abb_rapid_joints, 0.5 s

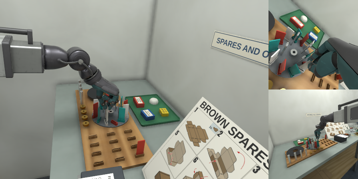R joints 3 85 54 -4 -49 7, 688 -33 954, -2 0 -100, 99 -15 -2, 0, tips 15 40 121, 24 54 121, 6 54 122, -8 28 64, -17 31 56. Torso joints 705. Base. Camera 439 -605 1335, 49 76 -43, 86 -50 9
MoveAbsJ [3.5,84.8,54.3,-4.1,-49.4,7.1], vmax, fine, tool0;
g_MoveTo 0.0;
Set_thumb [14.6,40.4,121.5];
Set_index [23.9,53.7,120.9];
Set_middle [5.8,54.3,122.4];
Set_ring [-7.8,28.4,64.2];
Set_little [-16.9,31.4,56.0];
Set_torso [705.2];
Set_base [0.0,0.0,0.0];

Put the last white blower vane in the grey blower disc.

MoveAbsJ [3.4,83.4,53.9,-4.7,-48.4,8.8], vmax, fine, tool0;
Set_thumb [14.6,51.4,117.4];
Set_index [22.5,48.7,119.2];
Set_middle [5.5,48.8,119.8];
Set_ring [-8.0,28.5,62.8];
Set_little [-16.4,31.1,57.5];
